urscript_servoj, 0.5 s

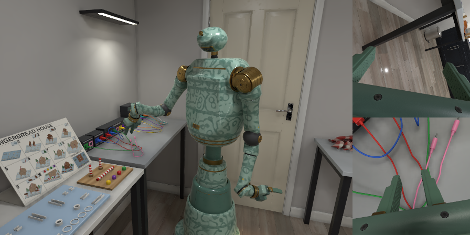R joints 11 33 -15 111 61 -145 -29, 386 -406 962, 9 -50 -86, -98 -18 0, 32. L joints -18 -2 9 39 8 -106 73, -166 320 691, -90 31 -32, -2 69 72, 110. Torso joints 461. Base. Camera 906 909 1437, -55 -80 -26, -83 56 1
servoj([0.1865, 0.5694, -0.2648, 1.9287, 1.0658, -2.5319, -0.5031]) # right
rq_move(180) # right
servoj([-0.3070, -0.0283, 0.1601, 0.6860, 0.1358, -1.8581, 1.2726]) # left
rq_move(0) # left
set_torso([0.461])
set_base([0.000, 0.000, 0.0000])

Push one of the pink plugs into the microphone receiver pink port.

servoj([0.1783, 0.4383, -0.1376, 1.7170, 0.9369, -2.7078, -0.1927]) # right
set_base([0.000, 0.000, 0.0003])
